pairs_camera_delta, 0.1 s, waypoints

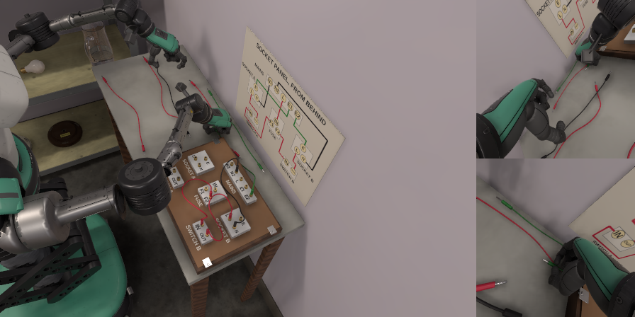R -76 -94 1161, -10 55 83, 86 -37 36, 0, tips 18 37 107, 19 56 108, 7 44 75, -10 40 66, -22 39 59. L -231 -301 1113, -11 57 82, -99 -1 -12, 37, tips 15 -11 112, 15 -82 114, 7 -43 74, -10 -40 66, -21 -39 60. Base. Camera 900, 10 -57 -82

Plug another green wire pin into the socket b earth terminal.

R: position x=+0 y=+0 z=-1 thumb thumb_x=+0 thumb_y=+0 thumb_z=-1 index index_x=+0 index_y=-3 index_z=-1 middle middle_x=+0 middle_y=+0 middle_z=-1 ring ring_x=+0 ring_y=+1 ring_z=+0 little little_x=+0 little_y=+0 little_z=+0 | L: position x=+1 y=+1 z=+0 rotation rx=+0.0 ry=+0.4 rz=-0.3 thumb thumb_x=+0 thumb_y=+0 thumb_z=+1 middle middle_x=+0 middle_y=+0 middle_z=-1 ring ring_x=+0 ring_y=+0 ring_z=+0 little little_x=+1 little_y=+0 little_z=-1 | base forward=+0 left=+1 turn_left=+0.0
